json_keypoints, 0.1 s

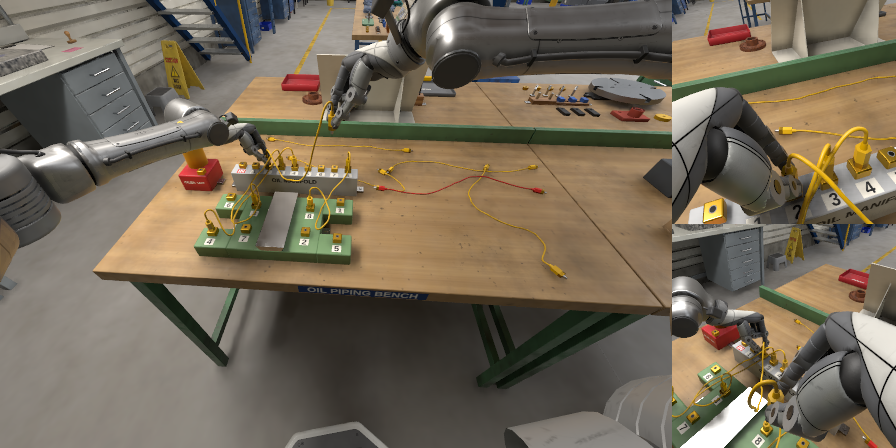R 610 -83 320, -9 51 -86, 98 17 0, 2, tips 16 37 134, 18 62 136, 7 49 68, -11 47 60. L 842 89 106, -6 -48 -88, -98 21 -5, 1, tips 17 -39 135, 17 -62 137, 7 -49 68, -11 -47 60. Base. Head -9 46. Camera 136 -13 534, 69 -10 -72, -15 -99 0
{"right": {"points": [621.1, -143.6, 423.0, 599.3, -84.7, 320.2, 620.9, -80.9, 320.1], "thumb": [16.3, 37.1, 134.5], "index": [18.1, 61.5, 136.0], "middle": [7.4, 49.0, 67.7], "ring": [-10.8, 46.8, 60.4]}, "left": {"points": [848.9, 146.5, 211.0, 831.8, 91.0, 105.5, 851.9, 86.8, 106.4], "thumb": [16.6, -38.7, 134.5], "index": [17.1, -61.5, 136.8], "middle": [6.9, -49.2, 67.7], "ring": [-10.8, -46.7, 60.4]}, "base": [0.0, 0.0, 0.000], "head": [-0.151, 0.801]}

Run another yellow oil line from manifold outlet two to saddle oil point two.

{"right": {"points": [620.9, -143.7, 423.3, 600.1, -84.6, 320.5, 619.8, -81.1, 320.4], "thumb": [11.3, 57.1, 127.5], "index": [20.4, 44.4, 129.2], "middle": [7.2, 48.8, 67.0], "ring": [-10.8, 46.6, 59.6]}, "left": {"points": [848.4, 146.4, 208.1, 831.2, 91.2, 102.4, 850.8, 87.1, 103.3], "thumb": [17.0, -43.1, 132.5], "index": [18.0, -57.6, 135.3], "ring": [-10.8, -46.7, 60.5]}, "base": [0.0, -0.2, 0.000]}
